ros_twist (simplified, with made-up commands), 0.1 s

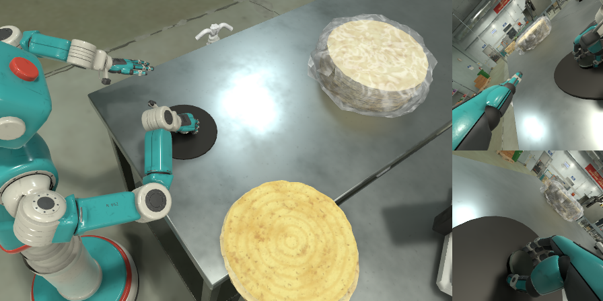R 463 1 19, 8 21 -97, 99 -11 5, 33, tips 10 9 82, 14 52 83, 3 52 83, -9 46 80, -19 46 72. L 395 156 93, 16 -22 -96, -99 -2 -16, 18, tips 37 -68 49, 18 -95 64, 3 -98 72, -11 -95 64, -26 -82 55. Camera 136 -549 898, 37 40 -84, 82 -57 8

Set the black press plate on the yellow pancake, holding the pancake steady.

right_twist: {linear: {x: 0.003, y: 0.004, z: 0.029}, angular: {x: 0.10, y: -0.03, z: -0.08}}
right_gripper: {position: 0.019}
right_thumb: {thumb_x: 0.000, thumb_y: 0.000, thumb_z: 0.000}
right_index: {index_x: 0.000, index_y: 0.000, index_z: 0.000}
right_middle: {middle_x: 0.000, middle_y: 0.000, middle_z: 0.000}
right_ring: {ring_x: 0.000, ring_y: 0.000, ring_z: 0.000}
right_little: {little_x: 0.000, little_y: 0.000, little_z: 0.000}
left_twist: {linear: {x: -0.002, y: -0.023, z: -0.007}, angular: {x: -0.01, y: 0.02, z: -0.09}}
left_gripper: {position: 0.019}
left_thumb: {thumb_x: 0.000, thumb_y: 0.000, thumb_z: 0.000}
left_index: {index_x: 0.000, index_y: 0.000, index_z: 0.000}
left_middle: {middle_x: 0.000, middle_y: 0.000, middle_z: 0.000}
left_ring: {ring_x: 0.000, ring_y: 0.000, ring_z: 0.000}
left_little: {little_x: 0.000, little_y: 0.000, little_z: 0.000}
